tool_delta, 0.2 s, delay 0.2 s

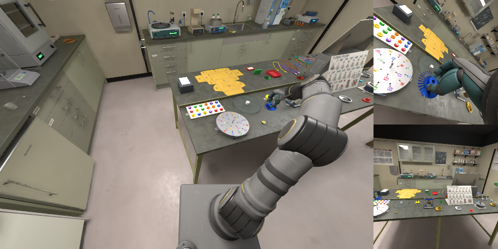R 443 435 506, 0 100 5, 1 -5 100, 16, tips 13 25 104, 17 53 105, 3 54 104. Base. Head 0 50. Camera 688, 0 77 64, 100 0 0

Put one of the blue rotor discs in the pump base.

R501500500500500500485t502511497i500493498m500497499 B507421599
